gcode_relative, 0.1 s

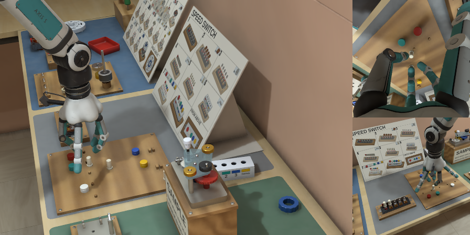R 511 211 866, 0 0 -100, 100 -8 0, 30, tips 0 -23 147, 111 -36 131, 14 19 147, -13 19 146, -112 -37 130. Camera 335 -1027 1642, 28 82 -50, 93 -35 -6

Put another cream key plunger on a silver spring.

G91 G1 X0.0 Y-0.4 Z-6.0 A0.0 B0.0 C0.0 S27.6
M100 (thumb) 0.0 1.9 -0.1
M100 (middle) -1.8 -1.8 0.0
M100 (ring) 0.0 -1.1 1.0
M100 (little) 1.1 0.6 1.1
